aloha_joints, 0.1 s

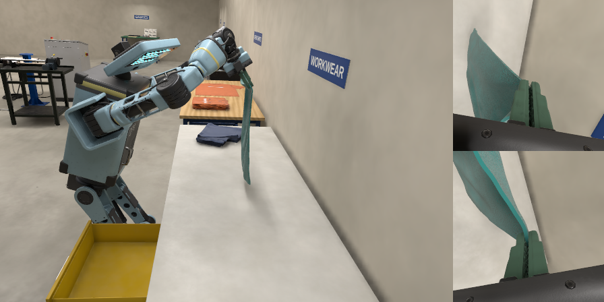R joints 131 16 -71 65 74 -99 -45, 616 -122 1360, 57 0 -82, 82 0 57, 3. L joints 124 17 -58 68 63 -107 133, 614 146 1357, 57 2 -82, 82 1 57, 2. Torso joints 478. Base. Camera 474 -1430 1614, 4 92 -39, 100 -2 5
[2.164, 0.292, -1.021, 1.178, 1.095, -1.870, 2.316, 0.02, 2.283, 0.286, -1.242, 1.128, 1.293, -1.736, -0.779, 0.03, 0.478, 0.000, 0.000, 0.000]

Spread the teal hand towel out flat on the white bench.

[2.165, 0.289, -1.022, 1.178, 1.094, -1.873, 2.321, 0.00, 2.282, 0.293, -1.240, 1.137, 1.295, -1.736, -0.778, 0.04, 0.478, 0.000, 0.001, 0.053]
